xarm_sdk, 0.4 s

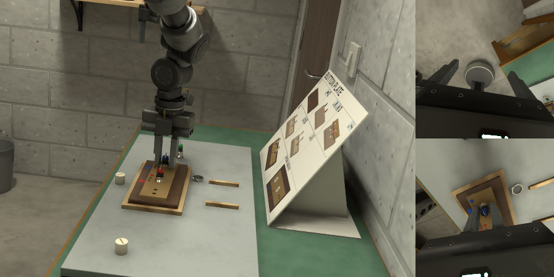R 328 -496 58, 0 0 -100, 60 -80 0, 23. L 650 55 221, 0 0 -100, 0 -100 0, 110. Base. Camera -313 -1330 498, 64 69 -34, 76 -64 11
right.set_servo_cartesian([327.7, -495.8, 58.1, 179.8, 0.1, 36.5])
right.set_gripper_position(180)
left.set_servo_cartesian([650.2, 55.0, 220.8, 179.9, -0.1, 0.0])
left.set_gripper_position(850)
base.move(0.0, 0.0, 0.0)

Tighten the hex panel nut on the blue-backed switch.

right.set_servo_cartesian([328.7, -495.9, 50.8, 179.8, -0.1, 5.9])
right.set_gripper_position(103)
left.set_servo_cartesian([651.2, 53.8, 220.0, 180.0, 0.0, 0.0])
